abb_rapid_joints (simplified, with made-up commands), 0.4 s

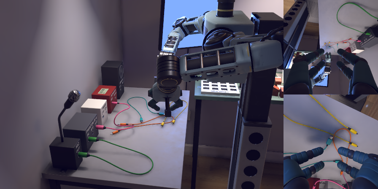R joints 71 58 -107 135 56 -69 -25, 304 -148 86, 6 9 -99, -33 94 7, 28, tips 18 -22 109, 19 22 109, -19 22 109, -19 -22 109. L joints 66 132 -76 137 -39 69 1, 248 313 295, 11 -66 -75, 99 17 0, 31, tips 19 24 131, 19 -23 131, -19 -23 131, -19 24 131. Torso joints 751. Base. Camera 162 1184 717, 17 -90 -41, -98 -18 -2
T_ROB_R: MoveAbsJ [71.4,57.7,-106.7,134.8,56.0,-69.3,-25.4], v10, fine, tool0;
T_ROB_R: g_MoveTo 27.8;
T_ROB_R: Set_thumb [18.5,-22.0,109.0];
T_ROB_R: Set_index [18.6,21.9,109.0];
T_ROB_R: Set_middle [-18.6,22.2,108.6];
T_ROB_R: Set_ring [-18.6,-22.4,108.8];
T_ROB_L: MoveAbsJ [66.2,131.6,-76.3,136.5,-38.9,69.0,1.5], v10, fine, tool0;
T_ROB_L: g_MoveTo 30.8;
T_ROB_L: Set_thumb [18.6,23.5,130.8];
T_ROB_L: Set_index [18.6,-23.4,130.8];
T_ROB_L: Set_middle [-18.6,-23.2,130.7];
T_ROB_L: Set_ring [-18.6,23.5,131.0];
Set_torso [751.4];
Set_base [0.0,0.0,0.0];

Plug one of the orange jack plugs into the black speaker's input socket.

T_ROB_R: MoveAbsJ [75.1,37.3,-96.6,121.9,71.3,-83.1,-8.6], v300, fine, tool0;
T_ROB_R: g_MoveTo 27.7;
T_ROB_R: Set_thumb [18.6,-22.7,109.0];
T_ROB_R: Set_index [18.6,21.8,109.1];
T_ROB_R: Set_middle [-18.6,22.0,108.5];
T_ROB_R: Set_ring [-18.6,-22.2,108.7];
T_ROB_L: MoveAbsJ [66.2,131.8,-76.4,136.7,-38.8,69.0,1.4], v10, fine, tool0;
T_ROB_L: g_MoveTo 30.7;
T_ROB_L: Set_thumb [18.5,23.5,130.8];
T_ROB_L: Set_index [18.6,-24.2,130.7];
T_ROB_L: Set_middle [-18.6,-24.0,130.7];
T_ROB_L: Set_ring [-18.6,24.3,130.7];
Set_base [0.0,0.1,0.0];
